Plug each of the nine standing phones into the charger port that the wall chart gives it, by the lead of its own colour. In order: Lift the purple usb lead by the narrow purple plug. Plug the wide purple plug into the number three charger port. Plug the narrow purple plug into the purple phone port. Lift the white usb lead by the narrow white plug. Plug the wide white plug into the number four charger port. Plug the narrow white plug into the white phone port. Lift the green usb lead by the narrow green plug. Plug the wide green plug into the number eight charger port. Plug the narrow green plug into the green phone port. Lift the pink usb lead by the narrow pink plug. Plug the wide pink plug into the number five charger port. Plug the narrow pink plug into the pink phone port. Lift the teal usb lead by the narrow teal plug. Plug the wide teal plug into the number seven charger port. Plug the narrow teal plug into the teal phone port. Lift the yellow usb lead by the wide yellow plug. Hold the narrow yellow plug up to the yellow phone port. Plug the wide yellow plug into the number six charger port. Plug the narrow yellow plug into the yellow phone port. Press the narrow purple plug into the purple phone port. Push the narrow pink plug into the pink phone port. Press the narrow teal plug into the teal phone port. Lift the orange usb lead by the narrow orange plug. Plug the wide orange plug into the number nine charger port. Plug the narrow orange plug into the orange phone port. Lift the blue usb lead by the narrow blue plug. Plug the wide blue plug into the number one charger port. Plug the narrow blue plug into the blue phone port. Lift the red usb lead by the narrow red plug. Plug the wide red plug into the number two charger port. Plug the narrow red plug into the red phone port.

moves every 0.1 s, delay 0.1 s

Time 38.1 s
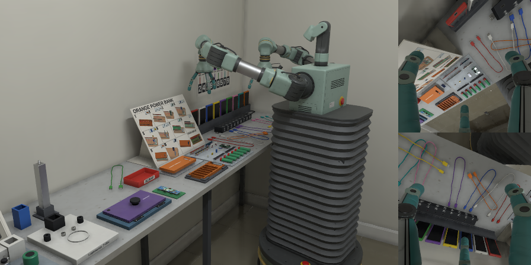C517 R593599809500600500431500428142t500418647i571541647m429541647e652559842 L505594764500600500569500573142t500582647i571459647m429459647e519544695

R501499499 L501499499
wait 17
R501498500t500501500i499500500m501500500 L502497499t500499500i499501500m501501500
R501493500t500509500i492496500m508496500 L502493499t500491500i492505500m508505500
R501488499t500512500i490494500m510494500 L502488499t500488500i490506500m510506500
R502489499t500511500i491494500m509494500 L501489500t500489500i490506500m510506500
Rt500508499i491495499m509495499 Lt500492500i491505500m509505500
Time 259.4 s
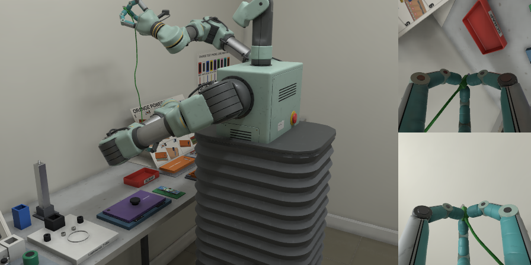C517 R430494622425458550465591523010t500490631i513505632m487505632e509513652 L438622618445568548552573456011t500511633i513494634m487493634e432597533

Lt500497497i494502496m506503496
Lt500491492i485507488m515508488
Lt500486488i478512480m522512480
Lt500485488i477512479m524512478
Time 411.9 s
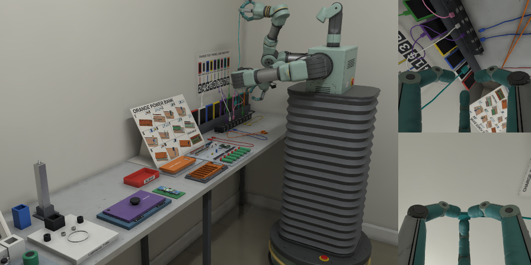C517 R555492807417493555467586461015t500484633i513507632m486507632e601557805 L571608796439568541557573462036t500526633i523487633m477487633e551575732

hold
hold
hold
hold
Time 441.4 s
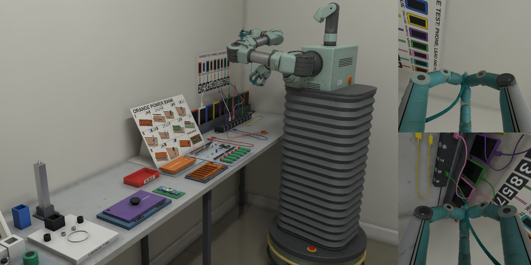C517 R586602862452574548447432552007t500491631i512506632m488506632e660609850 L562528839427502569449431448010t500510633i513494632m487494632e547545764

R509467533498492497500e519457540 L499538498511497474500
R511458545497490496500e526443549 L499553498514494464500e502537505
R510458546496490496500e526443542 L499558499515492461500e498518498
R507462541496491496500t500515488i477487479m524487478e517455528 L500558498515489461500e495497493
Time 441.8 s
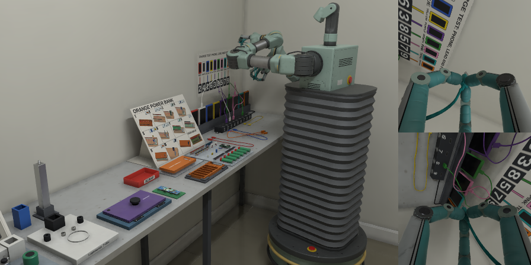C517 R589592873451577542440436548007t500491631i512506632m488506632e668592865 L561543839427516567434456439010t500510633i513494632m487494632e548556766

R504467534496492496500 L500558497515487461500e494489491
R499476525496494497500 L501558497515484462500e495486493
R496484518497496497500 L502558499515483462500t500494496e498488496
R493492511497497497500 L505557504515480463500
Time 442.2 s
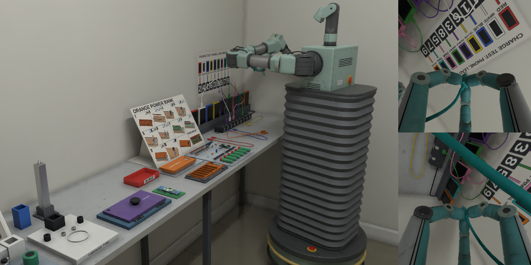C517 R590582885452581533433441546007t500491632i512506632m489506633e669582869 L561564839430538560435500424010t500510633i513494632m487494632e546551763

R493495507 L508556508515479464500
R493498505498500498500 L512555513514477465500
R493498504499500498500 L515555516513476467500
R493498503499500498500 L517554518512474468500
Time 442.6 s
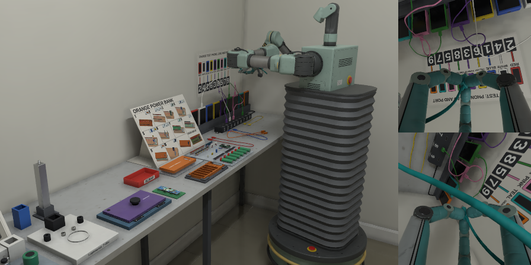C517 R587581888453583530431445546007t500491632i512506632m489506633e666579869 L564585842436558551465537414010t500510632i513494632m487494632e549558768

R494498502499500498500 L518555519512472469500
R494499502499500498500 L518555520511470470500t500484486i475513478m525512479e524541520
R493498503499500498500 L518557521511469472500
R493498503498500497500 L519558522510468473500
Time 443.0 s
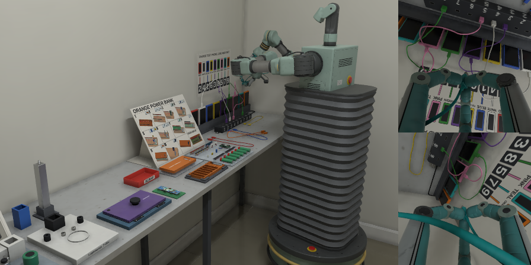C517 R585581890456585529429447547007t500491632i512506632m489506633e663578868 L570606849446574539513553416010t500510632i513494632m487494632e557571775

R493498504498500497500 L519561522508467475500
R492498504498499497500 L519562522507467477500i474513478m525513478
R490498505498499497500 L517563520506469480500
R488497505498500497500 L511558515504477486500
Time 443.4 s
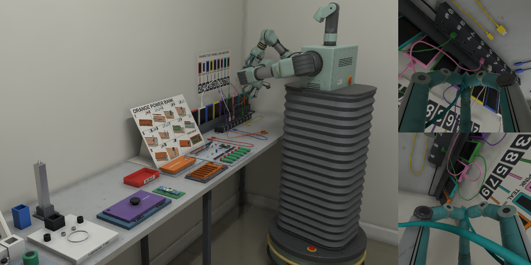C517 R582582892459587526427451548007t500491632i512506632m489506633e659575867 L577628857457586526559549436009t500510632i513494633m487495633e570584781

R488497506498500496500 L504551511503485491500
R488498505498500496500 L492540510
R490497504498500497500 L483530512
R494498501 L476521514
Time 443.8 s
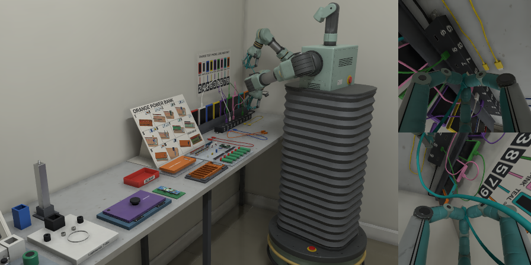C517 R578581894463590523425456549007t500491632i512506632m489506633e653570865 L577646862462590521575543450009t500510632i513495633m487495633e577591783

R498498500499500499500 L474514516
L476509514
L481505511
R501498497 L488502505t500483486i474513476m526513476
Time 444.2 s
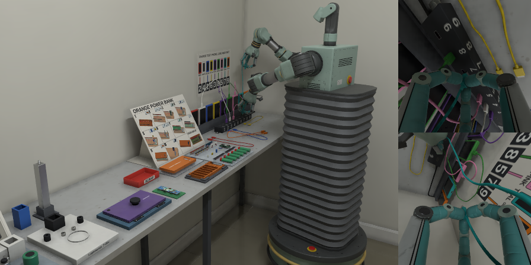C517 R577581895464591522424458550007t500491632i512506632m489506633e652569864 L569652868462590521575543450009t500510632i513495633m487495633e582589786

hold
hold
hold
hold
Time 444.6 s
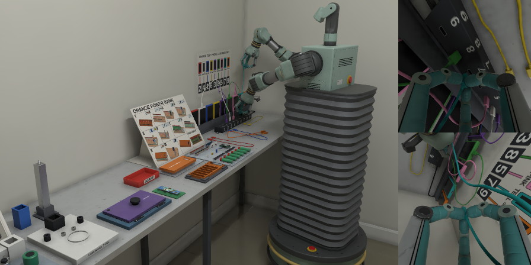C517 R577581895464591522424458550007t500491632i512506632m489506633e652569864 L567653870462590522574544449009t500510632i513495633m487495633e582589787

hold
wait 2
L499498497
hold
hold
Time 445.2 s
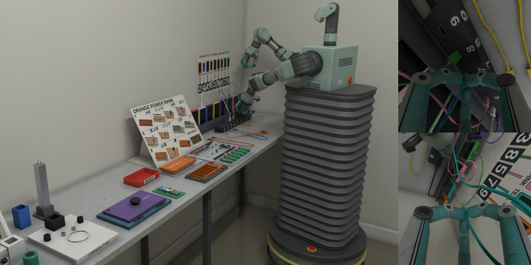C517 R577581895464591522424458550007t500491632i512506632m489506633e652569864 L567653869462590522574544450009t500510632i513495633m487495633e582589787

hold
R501498497 L500500497499500498500
L499502496499500497500
L499503496499500497500
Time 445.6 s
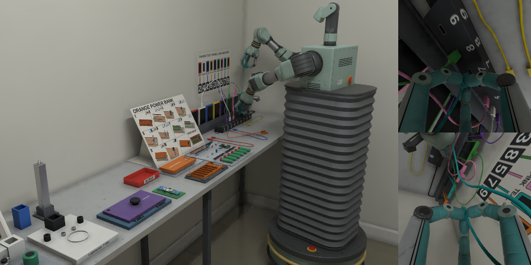C517 R577581895464591522424458550007t500491632i512506632m489506633e652569864 L566653869463591521575542449009t500510632i513495633m487495633e582589787

L499504496
L500504497
L500503498
L501501498
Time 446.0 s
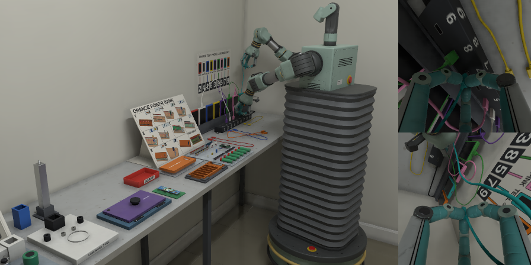C517 R577581895464591522424458550007t500491632i512506632m489506633e652569864 L566655869465591521576541449009t500510632i513495633m487495633e582589787

hold
hold
L501502497
L501503497
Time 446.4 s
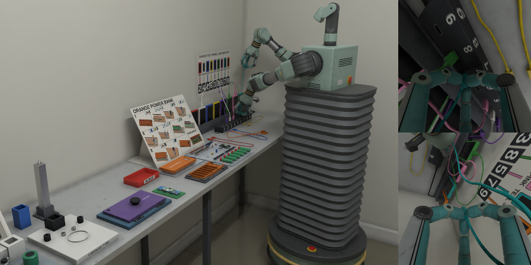C517 R577581895464591522424458550007t500491632i512506632m489506633e652569864 L566655869465591521576541449009t500510632i513494633m487495633e583589787

L501505497
L501506497
hold
hold
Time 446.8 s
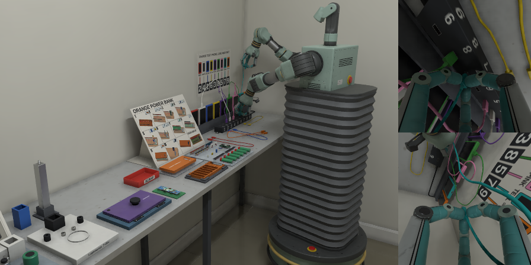C517 R577581895464591522424458550007t500491632i512506632m489506633e652569864 L566656869464591521575541449009t500509632i513494633m487494633e583590787

hold
L502504497
hold
hold
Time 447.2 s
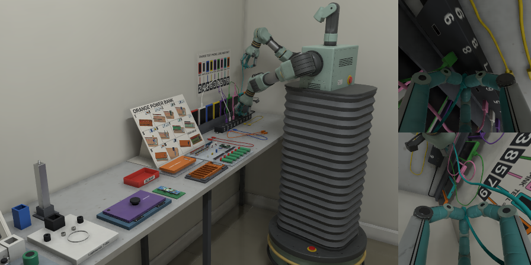C517 R577581895464591522424458550007t500491632i512506632m489506633e652569864 L566656869464591521575542449009t500509632i513494633m487494633e583590787

hold
L502506497
L502509496
L503511496
L503512496
L503512496
